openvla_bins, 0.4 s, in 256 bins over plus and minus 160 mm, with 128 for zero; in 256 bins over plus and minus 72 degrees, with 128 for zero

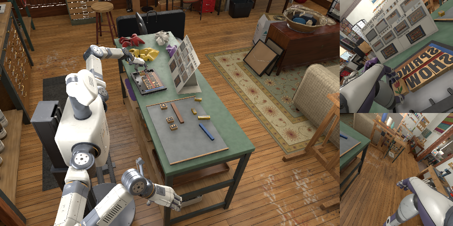R -26 362 1030, -3 71 70, 100 -3 7, 96, tips 15 -12 123, 21 106 124, 4 106 125, -13 107 122, -28 104 102. L -223 -328 2026, 9 68 73, -91 35 -21, 37, tips 15 -20 124, 24 -72 125, 7 -72 125, -10 -43 56, -22 -42 51. Base. Camera 1249, 3 -71 -70

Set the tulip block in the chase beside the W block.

128 128 128 128 128 128 255 128 128 128 128 128 128 128 128 128 128 128 128 128 128 128 127 130 131 130 128 128 59 128 128 128 128 128 128 128 128 128 128 128 128 128 128 128 128 128 128
